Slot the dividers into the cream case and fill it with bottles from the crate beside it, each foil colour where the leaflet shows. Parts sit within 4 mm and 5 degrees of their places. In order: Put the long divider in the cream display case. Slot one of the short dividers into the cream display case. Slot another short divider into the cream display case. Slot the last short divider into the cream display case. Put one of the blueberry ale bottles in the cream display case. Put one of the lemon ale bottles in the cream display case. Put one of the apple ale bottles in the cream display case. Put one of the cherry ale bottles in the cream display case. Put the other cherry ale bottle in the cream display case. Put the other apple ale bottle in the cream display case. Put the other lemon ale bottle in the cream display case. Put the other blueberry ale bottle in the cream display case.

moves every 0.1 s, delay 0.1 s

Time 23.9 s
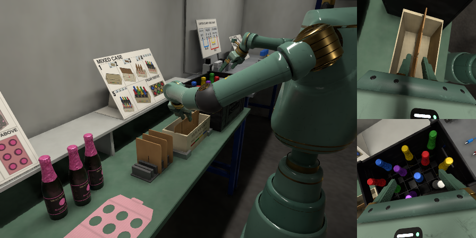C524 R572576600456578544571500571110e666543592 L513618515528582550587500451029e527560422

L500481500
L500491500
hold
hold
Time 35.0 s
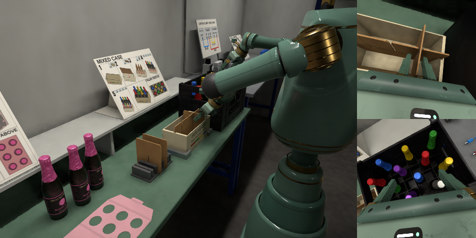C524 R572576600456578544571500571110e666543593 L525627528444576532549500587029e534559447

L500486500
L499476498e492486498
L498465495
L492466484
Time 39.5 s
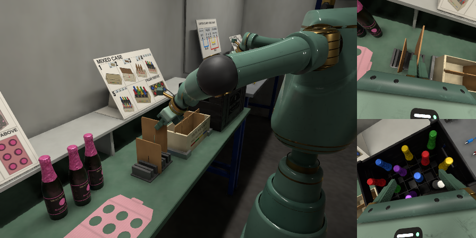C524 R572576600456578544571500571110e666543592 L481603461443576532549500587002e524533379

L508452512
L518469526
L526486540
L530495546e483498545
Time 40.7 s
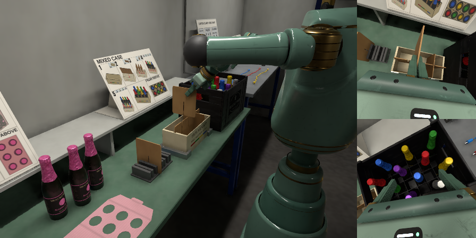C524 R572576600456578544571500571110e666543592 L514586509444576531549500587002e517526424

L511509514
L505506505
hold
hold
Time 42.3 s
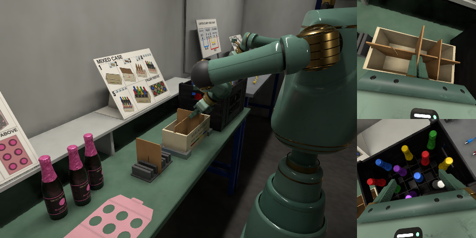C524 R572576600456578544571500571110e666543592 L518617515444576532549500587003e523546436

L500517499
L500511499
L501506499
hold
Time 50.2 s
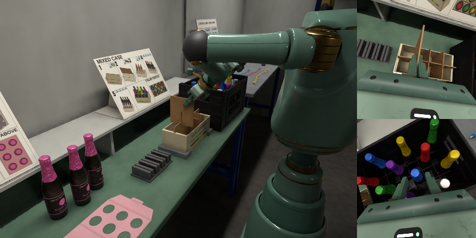C524 R572587600456578544571500571046e667547591 L510598501444576532549499587003e517525423

L501535500
L500536499e505521507
L501535499
L501529499
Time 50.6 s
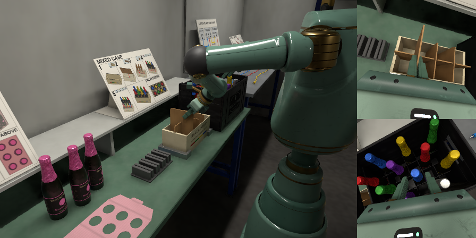C524 R572587600456578544571500571046e667547591 L510612501444576532549500587003e518535426

L501524499
L501517500
L500511500
L500505499
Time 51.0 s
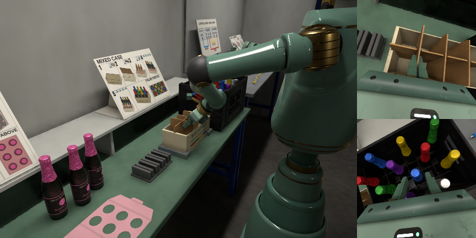C524 R572587600456578544571500571046e667547591 L510625501444576532549499587003e520542427

L501502499
hold
hold
L501501500500500500526
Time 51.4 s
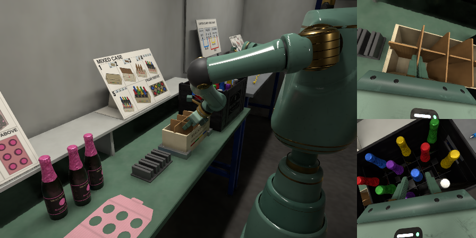C524 R572587600456578544571500571046e667547591 L510626501443576532549499587003e520543428

hold
hold
L500499499
R497499501 L500494499
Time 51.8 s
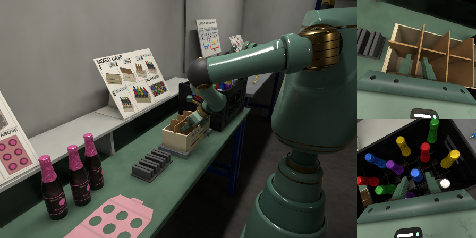C524 R572587600456578544571500571046e667547591 L510627501443576532549499587029e520543428

R492498503501500501500 L500485500
R490505506501500502500 L500475500
R490517507 L499465500
R493522507 L500465500
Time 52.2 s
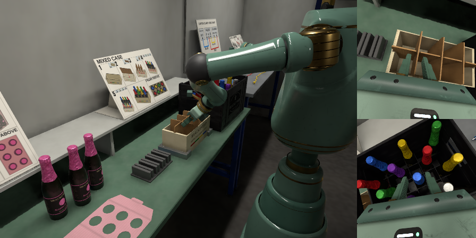C524 R569589602455577545571500571046e665549591 L510618501444576533549499587029e519539426

R495518505 L500475500
R497511503 L500485500
R499505501
hold
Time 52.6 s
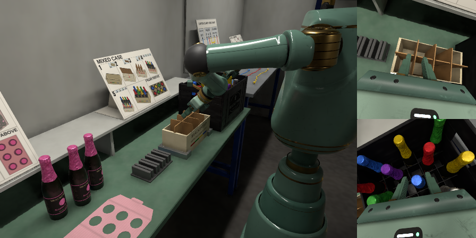C524 R566596604455577545571500571046e663552590 L510609501444576533549499587029e518532424

hold
R500499500500500500460
R500500500500500500460
R500500499500500500462
hold
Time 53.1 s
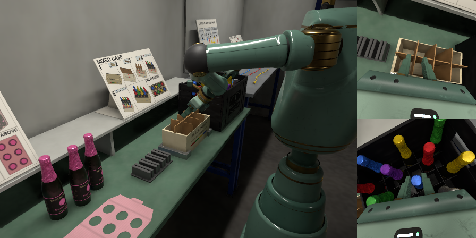C524 R566596605455577545571500571028e663553590 L510609501443576532549499587029e518532424

R500498499 L501500499500500500540
R500490500 L502502491500500500540
R500477500 L504505480500500500540
R500459500 L507509465500500500540e498502475
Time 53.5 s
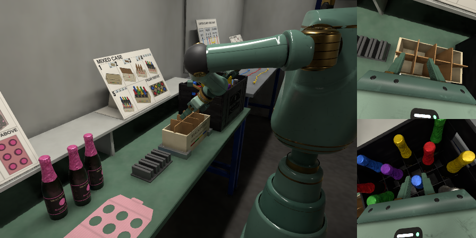C524 R566595604455577544571500571028e663552590 L510609499443576532549499587069e517533423

R500446499 L509512454500500500537
R500440500 L510514449
R499439500 L511516448e507517450
R499440500 L511516448e512519447
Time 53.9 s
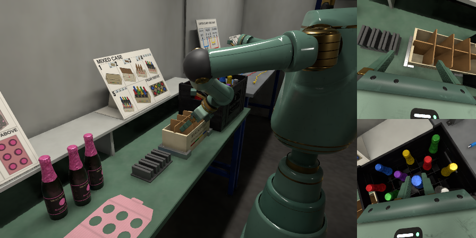C524 R567578604455578544571500571028e662545593 L513613484444576532549499587110e517535408

R499439500 L511515447e517517444
R499440500 L511515447e522514444
R497442497 L510515447e525508447
R491448485501497501500 L510515447e527503449
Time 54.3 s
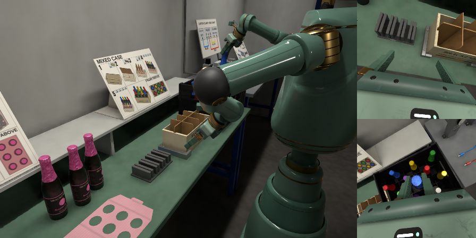C524 R567551604455578544570500571028e656537595 L518621459444576532549499587110e524542384

R485459469501492501500 L510515448e529499453
R479475456500489502500 L511515448500500499500e531495457
R476488449500488502500 L511515448e530491462
R475496447500488501500 L509514451
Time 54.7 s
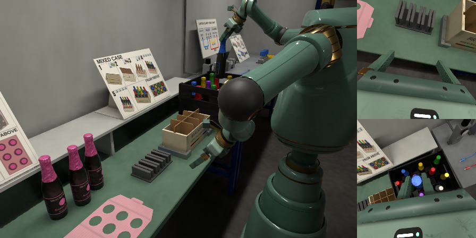C524 R561534592451577540563500578028e644530595 L522628436444576532549499587110e537541363

R475497448501488500500 L508512457
R475498447500487500500 L506509468
R476498447500487500500 L505506479
R476498447500487501500 L503502490
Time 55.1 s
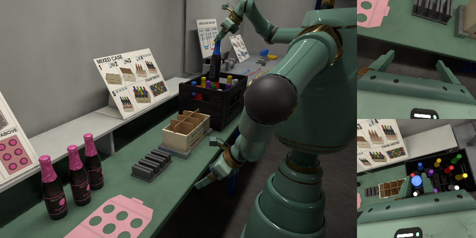C524 R549534570444577531548500588028e629529592 L526633418444576532549499587110e546537353

R476499448500487501500e463502481
R477504448500487500500e463507478 L500500500e502501499
R479511451500488500500
R484525460500491500500
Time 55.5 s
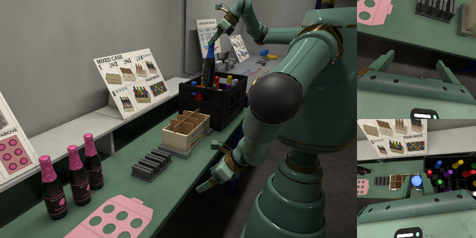C524 R539535547439577519530500595028e612530584 L526634415444576532549499587110e547536352

R489537472500494500500
R495544486500496500500
R500543495e508539493
R502533499
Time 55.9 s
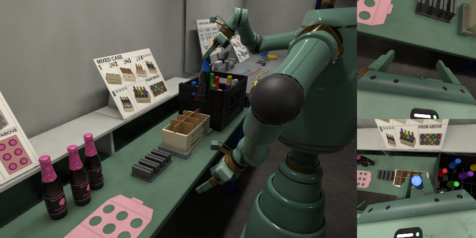C524 R533550534437577513520500598028e607542577 L526634415444576532549499587110e548537352

R502521500
R502510500
R501502500
hold
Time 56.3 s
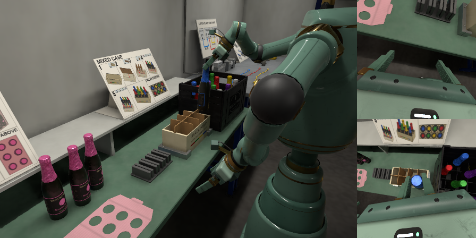C524 R533561533437577513520500598028e610551576 L526634415444576532549499587110e548537352

R501498500
hold
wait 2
R502498501
hold
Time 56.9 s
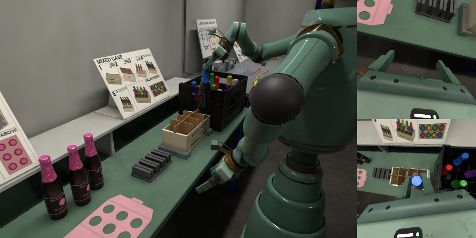C524 R533561534438577513520500598028e610551576 L526634415444576532549499587110e547537352

hold
hold
R500503500500500499504
R499509501500500498500
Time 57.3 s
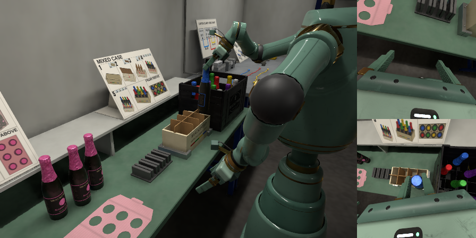C524 R533561534438577513520500598028e610551576 L526634415444576532549499587110e547537352

R498512500
R497512499
R495510498
R493507497
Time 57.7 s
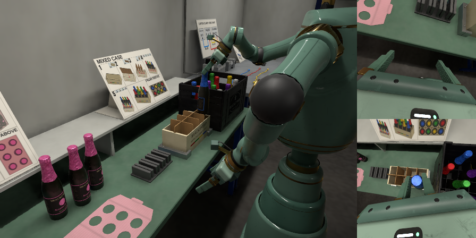C524 R531566534439578513520499598028e611554575 L526634415444576532549499587110e547537352

R495507497
R499508499
R502512500
R502518500
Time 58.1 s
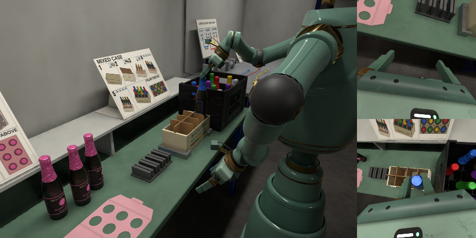C524 R529571533439578513520499598028e610557573 L526634415444576532549499587110e547537352

R502527500e510518496
R502533500
R502535500
R503533500500499500500
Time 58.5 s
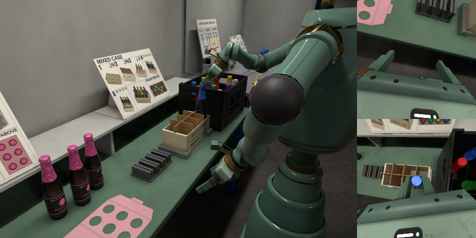C524 R529584533439578513520499598028e614564571 L526634415444576532549499587110e548537352

R502527499
R502521499
R501514500
R502509500
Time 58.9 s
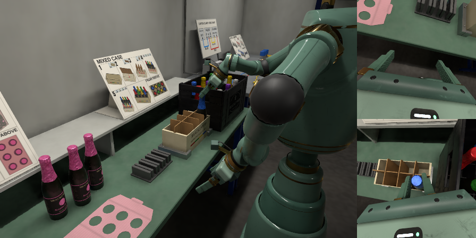C524 R529596533439578512519499598028e619569570 L526634415444576532549499587110e548537352

hold
R501500500
hold
hold
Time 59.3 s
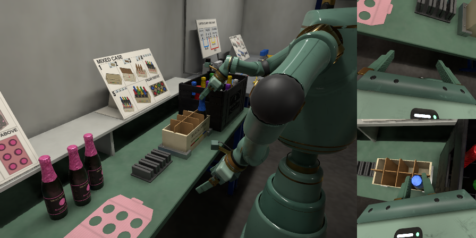C524 R529597533439578512519499598028e620570570 L526634415444576532549499587110e548537352

R501501500500500499514
hold
hold
hold
R500498500
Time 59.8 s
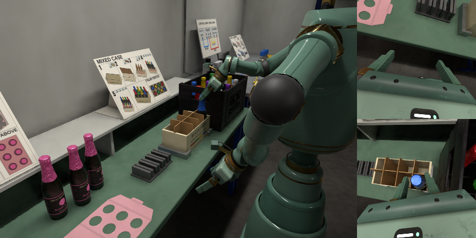C524 R530598533439579512519499598042e619570570 L526634415444576532549499587110e548537352

R500491500
R501482502500501500496
R505473509
R511469518500502500500
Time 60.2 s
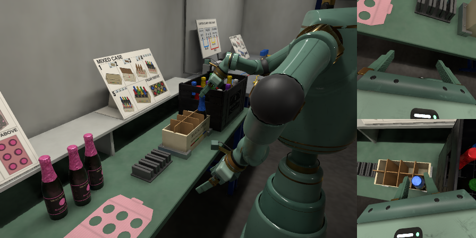C524 R530593534439579513520499598038e618568571 L526634415444576532549499587110e548537352

R519477531500503499500e518489519
R525490541499504499500
R528498545499505499500
R528500546499505498500
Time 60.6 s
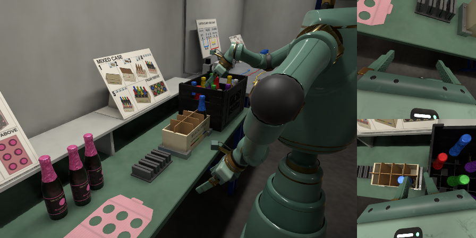C524 R539585549440579515525500597038e626563579 L526634415444576532549499587110e548537352

R528500545500505498500
R528500545500505499500
R528500545500505499500
R528500546499505499500
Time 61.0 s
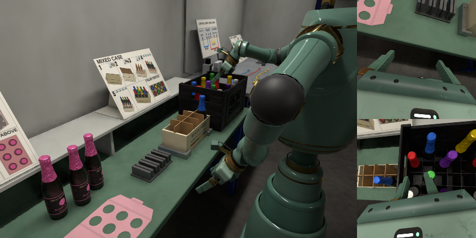C524 R551585568443580519532500595038e644557587 L526634415444576532549499587110e548537352

R528500545499505498500
R528499545500505498500
R527500545500505499500
R528500546500506499500
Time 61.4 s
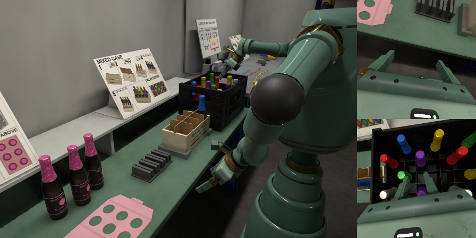C524 R563585588446581523538500592038e661548592 L526634415444576532549499587110e548537352

R528499545499505499500
R528500545499505499500
R528499545500505499500
R528499544500505499500
